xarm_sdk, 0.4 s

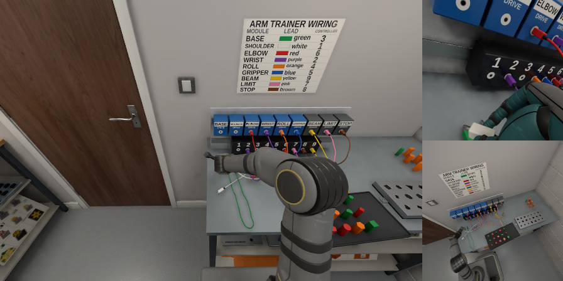R 557 83 79, 31 21 -93, 69 -72 7, 3, tips 14 28 104, 13 49 105, 6 37 55. Base. Camera 25 158 667, 77 -1 -63, -1 -100 0
arm.set_servo_cartesian([556.9, 82.9, 78.9, 175.6, -21.3, 45.5])
arm.set_gripper_position(29)
arm.move_thumb(13.8, 27.8, 104.4)
arm.move_index(13.4, 49.2, 105.2)
arm.move_middle(5.6, 37.0, 55.0)
base.move(0.0, 0.0, 0.0)

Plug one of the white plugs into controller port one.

arm.set_servo_cartesian([578.1, 59.3, 80.9, 178.9, -28.5, 29.4])
arm.set_gripper_position(0)
arm.move_thumb(14.1, 33.7, 102.7)
arm.move_index(14.3, 42.6, 103.4)
arm.move_middle(5.5, 36.9, 54.8)
base.move(0.0, 0.1, 0.0)
